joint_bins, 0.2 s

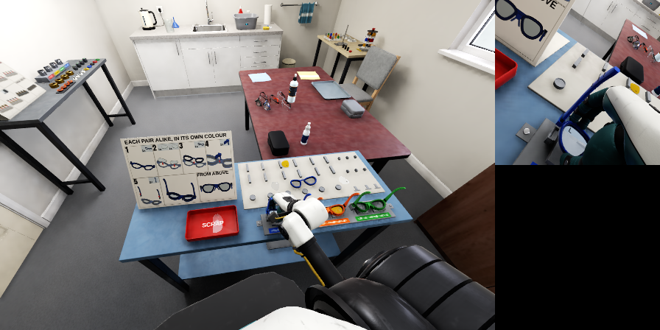R joints -21 16 125 10 -61 22, 351 -270 55, 9 15 -99, 99 -16 6, 39, tips 15 19 124, 24 73 125, 6 73 125, -10 42 56, -22 42 51. Torso joints 462. Base. Head -23 47. Camera 62 -35 714, 63 -26 -73, -39 -92 0

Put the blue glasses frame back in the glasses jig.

125 128 130 126 128 130 64 128 128 128 128 128 128 128 128 128 128 128 128 128 128 128 128 128 128 128 128 128
